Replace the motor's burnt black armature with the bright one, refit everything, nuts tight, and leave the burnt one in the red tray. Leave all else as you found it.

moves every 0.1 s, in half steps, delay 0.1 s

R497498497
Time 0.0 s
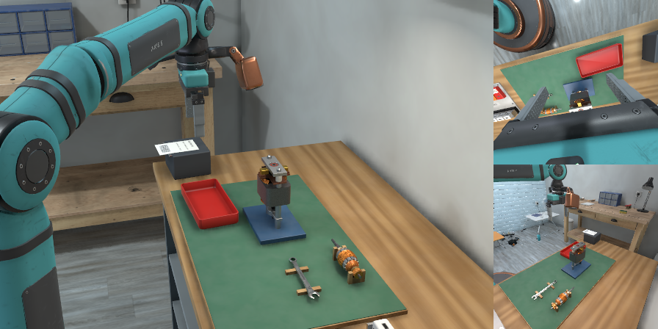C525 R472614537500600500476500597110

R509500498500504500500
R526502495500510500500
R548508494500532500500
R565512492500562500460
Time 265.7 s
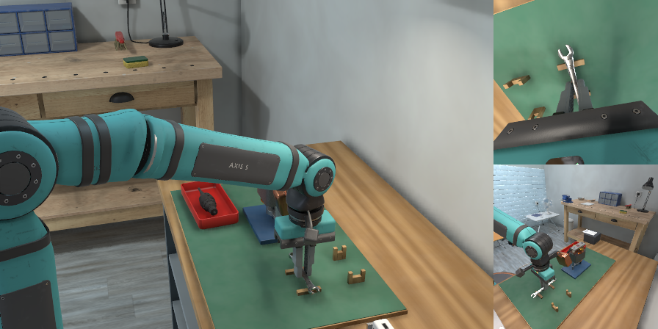C525 R528676486500600500403500474010

R499506499
hold
hold
R499498499500500500518
hold
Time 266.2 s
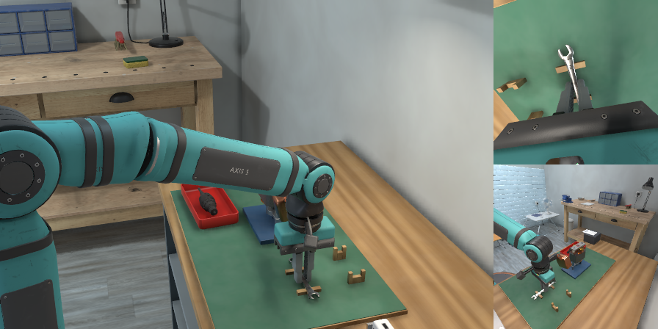C525 R528679486500600500403500474010

hold
hold
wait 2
R499484499
R496466498
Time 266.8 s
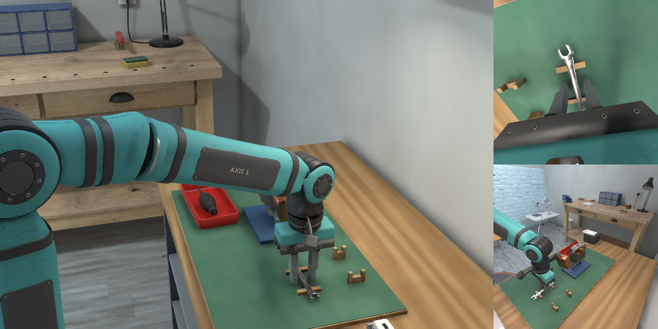C525 R528679486500600500403500474028

R492440497
R485420495500500500540
R479404495500500500540
R473396492500500500539
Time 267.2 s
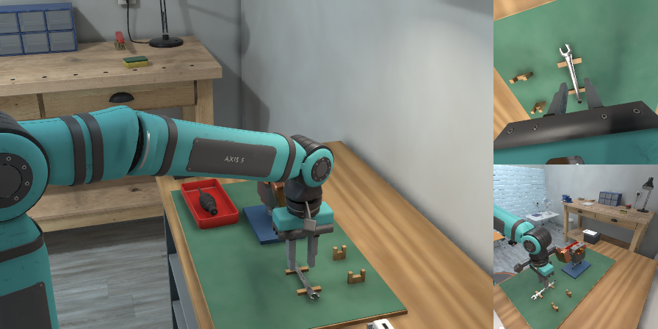C525 R526668486500600500403500474042

R471390492
R471390492
R471398492
R475410493
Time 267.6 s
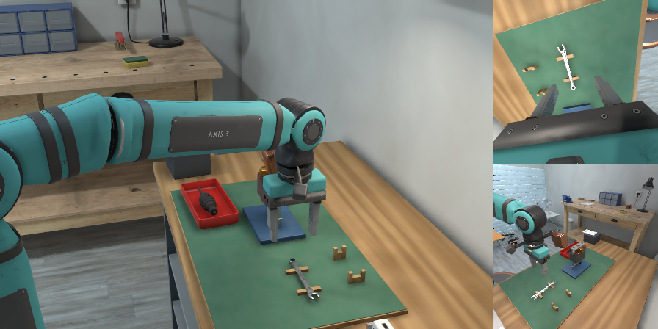C525 R522649485501600500403501474070

R479434495
R485454495
R492476497
hold
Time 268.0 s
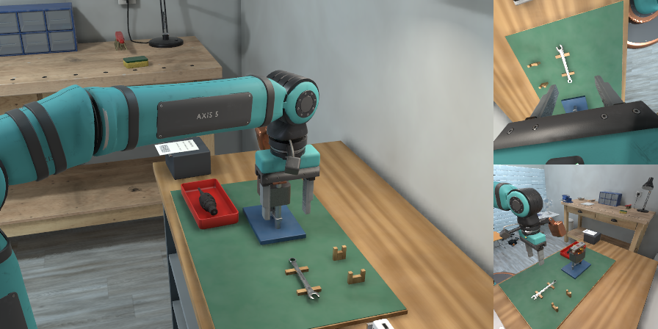C525 R518638484501600500403501474070

hold
hold
hold
hold
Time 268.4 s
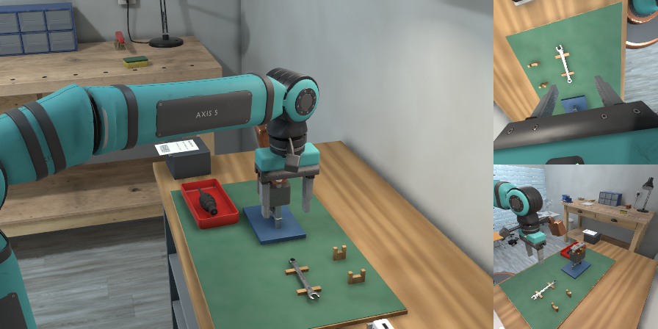C525 R518638484500600500403500474070

hold
hold
hold
hold
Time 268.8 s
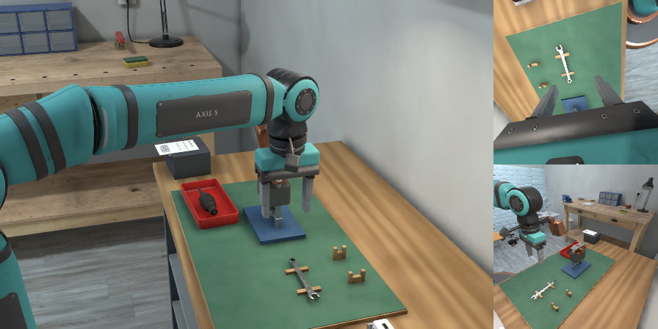C525 R518638484500600500403500474070

R497498500
hold
hold
R499498499
done
